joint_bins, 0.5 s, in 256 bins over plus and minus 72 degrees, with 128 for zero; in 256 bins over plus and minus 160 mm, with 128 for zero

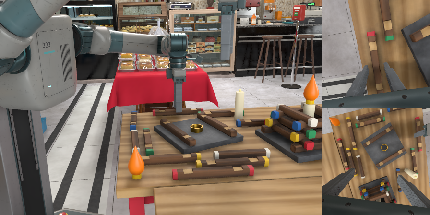R joints 131 -5 -136 57 -30 82 -140, 682 26 1087, 0 0 -100, 0 100 0, 128. L joints 75 55 -73 127 85 -99 91, 479 267 831, 0 0 -100, 34 -94 0, 46. Torso joints 592. Base. Camera 746 -917 1213, -26 92 -30, 96 27 -2

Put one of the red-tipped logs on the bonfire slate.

128 128 128 128 128 128 128 255 127 128 128 128 127 129 128 1 128 128 128 128
